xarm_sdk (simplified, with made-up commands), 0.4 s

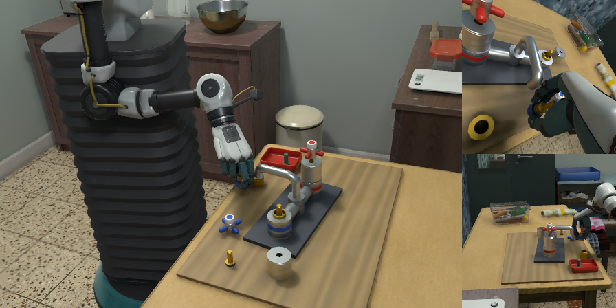R 358 -336 73, 0 0 -100, 51 -86 0, 20, tips 15 29 124, 24 63 125, 7 64 125, -9 40 60, -21 40 54. Base. Camera 512 -1253 682, -16 85 -50, 99 15 -7
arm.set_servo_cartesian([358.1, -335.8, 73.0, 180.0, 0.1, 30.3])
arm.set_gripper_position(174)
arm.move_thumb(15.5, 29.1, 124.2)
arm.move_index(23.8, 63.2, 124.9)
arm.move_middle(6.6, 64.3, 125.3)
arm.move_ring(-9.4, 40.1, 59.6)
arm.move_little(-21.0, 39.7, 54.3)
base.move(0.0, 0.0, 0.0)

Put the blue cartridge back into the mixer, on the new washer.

arm.set_servo_cartesian([365.5, -345.0, 157.6, 179.9, -0.1, 46.1])
arm.set_gripper_position(40)
arm.move_thumb(15.4, 41.1, 121.4)
arm.move_index(22.7, 58.1, 123.9)
arm.move_middle(5.6, 57.3, 123.3)
arm.move_ring(-9.6, 41.3, 56.4)
arm.move_little(-21.1, 40.8, 51.6)
base.move(-0.1, -0.2, 0.0)
